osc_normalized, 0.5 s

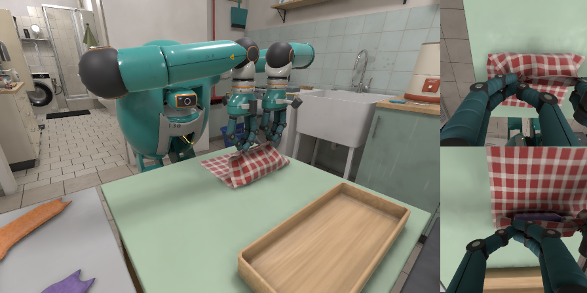R 466 1 900, 1 1 -100, -1 100 1, 0, tips 0 -5 143, 12 7 145, -12 5 145. L 468 126 899, 0 -1 -100, -1 -100 1, 0, tips 0 -1 141, 12 -2 144, -12 -1 144. Base. Camera 862 -375 1118, -74 56 -38, 61 80 1

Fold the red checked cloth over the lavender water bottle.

[-0.154, 0.000, -0.208, 0.000, 0.000, 0.000, 1.00, 0.000, 0.000, 0.000, 0.000, 0.000, 0.000, 0.000, 0.000, 0.000, -0.154, 0.001, -0.212, 0.000, 0.000, 0.000, 1.00, 0.000, -0.007, -0.002, 0.000, 0.015, -0.003, 0.000, 0.007, -0.001, 0.000, 0.000, 0.000]
